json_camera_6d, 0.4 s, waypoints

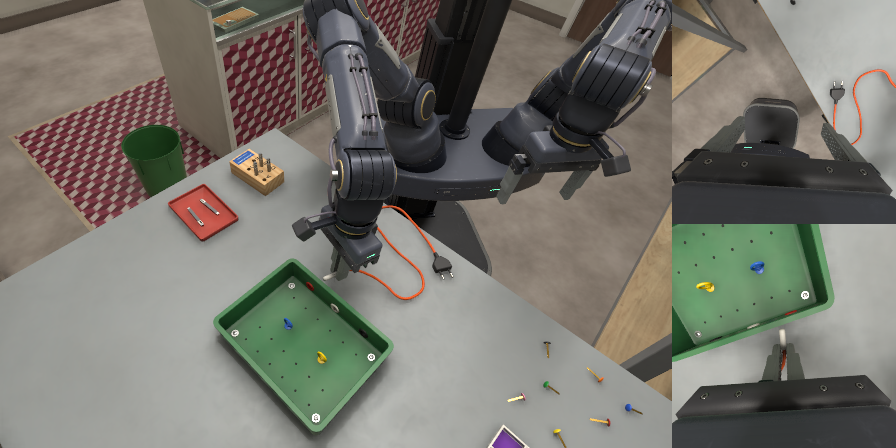R 6 82 724, -15 67 73, -54 -67 51, 7. L 348 -53 710, -6 63 77, -99 7 -13, 110. Camera 1462, 6 -63 -77
{"right": {"position": [0.006, 0.082, 0.724], "rotation": [-0.828, 0.316, -0.464, -0.540, -0.673, 0.506], "gripper": 0.007}, "left": {"position": [0.348, -0.053, 0.710], "rotation": [0.142, 0.773, -0.618, -0.988, 0.073, -0.134], "gripper": 0.110}}

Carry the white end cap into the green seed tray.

{"right": {"position": [-0.011, 0.093, 0.751], "rotation": [-0.829, 0.318, -0.460, -0.539, -0.673, 0.506], "gripper": 0.006}, "left": {"position": [0.348, -0.053, 0.710], "rotation": [0.142, 0.772, -0.619, -0.988, 0.073, -0.135], "gripper": 0.110}}
